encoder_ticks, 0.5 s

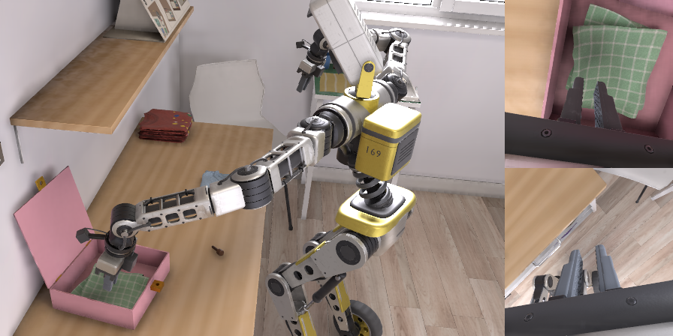R joints 124 66 -108 126 -85 83 -124, 394 -248 251, 30 2 -95, 6 -100 0, 18. L joints 86 99 -104 54 108 -62 -25, 250 759 83, 24 10 -97, 41 -91 0, 15. Torso joints 340. Base. Camera -556 1300 1002, 51 -68 -53, -78 -63 6
3464,2803,821,3487,1080,2996,633,18,3022,3173,867,2657,3278,1340,1763,15,340,0,0,2048

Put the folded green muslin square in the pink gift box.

3464,2803,821,3487,1080,2996,633,18,3014,3228,955,2803,3178,1292,1880,15,340,0,0,2048
